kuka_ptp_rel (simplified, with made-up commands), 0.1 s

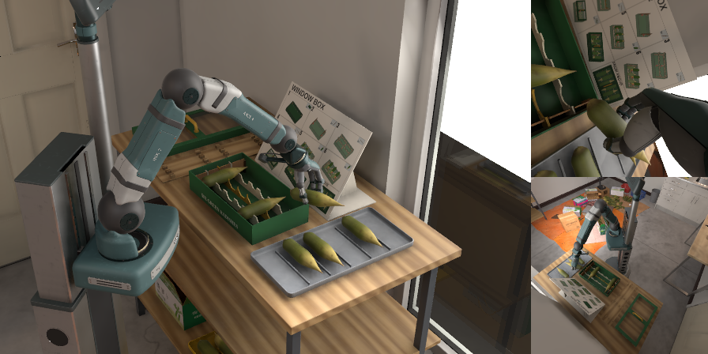R joints -44 27 107 14 -29, 464 391 989, 19 -22 -96, 38 92 -13, 37, tips 15 21 124, 24 72 126, 7 73 125. Torso joints 655. Base. Camera 772 -1388 2199, -20 82 -54, 97 24 0

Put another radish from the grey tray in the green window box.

PTP_REL {A1 -2.94, A2 -0.92, A3 -0.39, A4 3.71, A5 -3.83}
GRIP(22.1)
